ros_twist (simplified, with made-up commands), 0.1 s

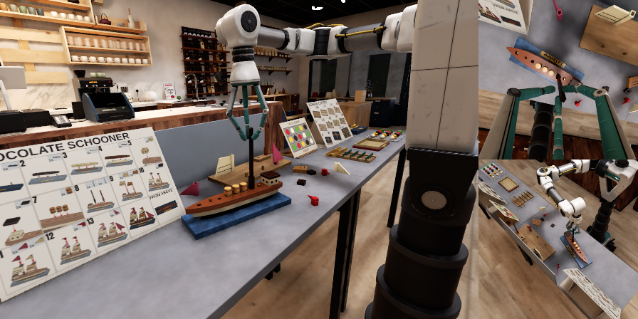R 444 15 240, -2 -5 -100, -25 -97 5, 17, tips 0 -14 199, 14 9 199, -12 7 199. Base. Camera -13 535 386, 66 -69 -30, -73 -68 -3

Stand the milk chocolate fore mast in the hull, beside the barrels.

twist: {linear: {x: 0.000, y: 0.000, z: 0.000}, angular: {x: 0.00, y: 0.00, z: 0.00}}
gripper: {position: 0.018}
thumb: {thumb_x: 0.000, thumb_y: -0.004, thumb_z: 0.010}
index: {index_x: 0.000, index_y: 0.000, index_z: 0.000}
middle: {middle_x: 0.000, middle_y: 0.000, middle_z: 0.000}
cmd_vel: {linear: {x: 0.000, y: 0.000}, angular: {z: 0.00}}
